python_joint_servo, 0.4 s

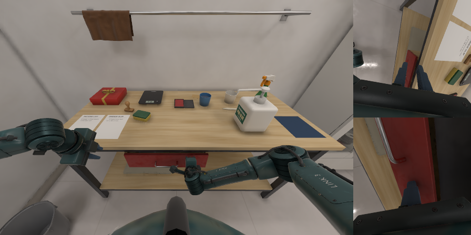R joints 61 22 -115 99 -1 -74 23, 473 -65 626, 78 1 -62, 62 0 78, 0. L joints 102 81 -112 133 65 -68 -32, 396 312 821, 40 1 -92, 92 0 40, 24. Torso joints 276. Base. Head 0 38. Camera 116 0 1217, 79 0 -62, 0 -100 0
right.servo_j([1.068, 0.390, -2.003, 1.733, -0.010, -1.298, 0.399])
right.gripper.move(0.000)
left.servo_j([1.784, 1.417, -1.952, 2.329, 1.126, -1.194, -0.565])
left.gripper.move(0.024)
torso.move(0.276)
base.move(0.000, 0.000, 0.000)
head.move(-0.001, 0.663)

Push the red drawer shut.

right.servo_j([1.035, 0.407, -2.018, 1.820, -0.062, -1.381, 0.415])
right.gripper.move(0.040)
